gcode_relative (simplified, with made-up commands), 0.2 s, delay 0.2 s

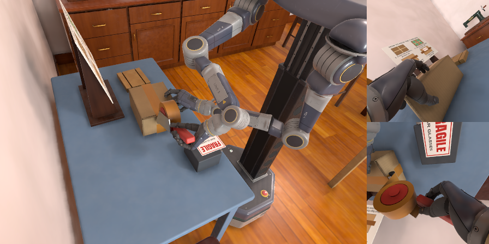R 509 31 195, 71 -69 -12, -1 16 -99, 14, tips 19 25 128, 22 59 126, 7 50 121, -8 31 106, -21 32 95. L 395 -208 97, 43 -56 -70, -41 57 -71, 80, tips 15 1 124, 23 -94 126, 6 -94 125, -10 -40 66, -22 -40 59. Base. Camera 772 525 825, -36 -60 -72, -89 45 7

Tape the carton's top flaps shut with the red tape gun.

T1 G91 G1 X0.6 Y-0.3 Z-11.8 A-0.3 B0.0 C-0.2 S0.5
T2 M100 (ring) -1.1 0.6 -0.4
